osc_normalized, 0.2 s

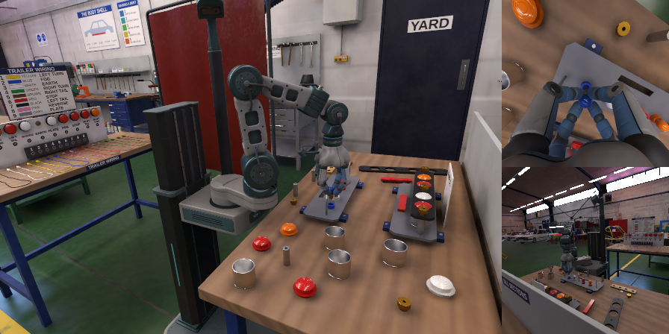R 414 96 93, 0 0 -100, 32 95 0, 18, tips 0 -18 156, 18 0 156, 0 19 156, -18 0 156. Base. Camera 642 -802 524, -48 80 -35, 87 49 -7

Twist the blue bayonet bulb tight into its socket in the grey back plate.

[0.000, 0.000, -0.073, 0.000, 0.000, 0.000, 0.97, 0.000, 0.000, 0.000, 0.000, 0.000, 0.000, 0.000, 0.000, 0.000, 0.000, 0.000, 0.000, 0.000, 0.000, 0.000]
